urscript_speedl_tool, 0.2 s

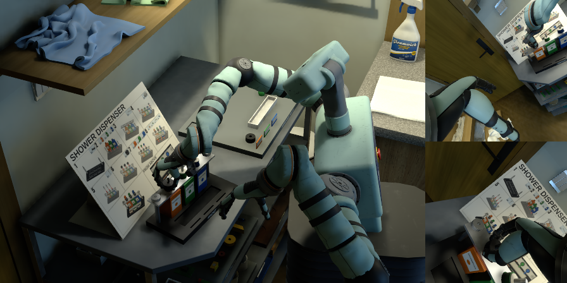R -155 1201 1343, -1 100 0, -95 -1 30, 22, tips 18 23 104, 20 54 105, 6 61 105. L 55 1016 1029, 0 100 0, 99 0 -15, 81, tips 13 10 103, 18 -89 104, 3 -90 105. Base. Camera 1329, -1 61 79, 100 2 0

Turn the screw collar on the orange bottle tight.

speedl(in_tool([0.000, 0.000, 0.000, 0.00, 0.00, 0.00]), a=5) # right
rq_move(190) # right
set_thumb([-0.010, -0.072, 0.019]) # right
set_index([0.005, 0.035, 0.008]) # right
set_middle([0.004, 0.060, 0.020]) # right
speedl(in_tool([0.000, 0.000, 0.000, 0.00, 0.00, 0.00]), a=5) # left
rq_move(0) # left
set_thumb([0.000, 0.000, 0.000]) # left
set_index([0.000, 0.000, 0.000]) # left
set_middle([0.000, 0.000, 0.000]) # left
set_base([0.000, 0.000, 0.00])
